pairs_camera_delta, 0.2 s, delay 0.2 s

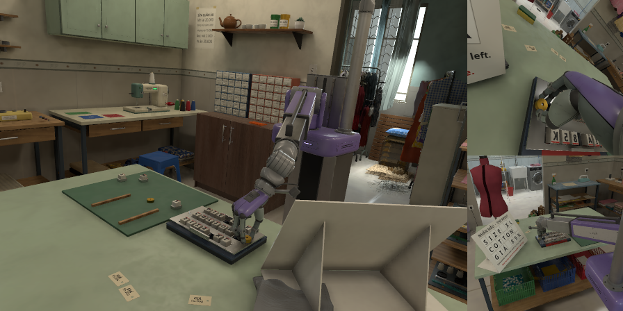R 38 232 927, -7 96 27, -84 9 -53, 19, tips 14 30 122, 24 65 123, 7 64 123, -8 29 65, -17 31 58. Base. Camera 518, 8 -96 -27

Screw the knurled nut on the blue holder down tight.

position x=-1 y=+0 z=-2 rotation rx=-3.7 ry=+48.6 rz=+14.3 grip=-16 thumb thumb_x=+4 thumb_y=+16 thumb_z=-5 index index_x=-1 index_y=-8 index_z=-1 middle middle_x=-1 middle_y=-6 middle_z=-2 ring ring_x=+0 ring_y=+1 ring_z=-1 little little_x=+1 little_y=+0 little_z=+3 | base forward=+0 left=+0 turn_left=+0.0
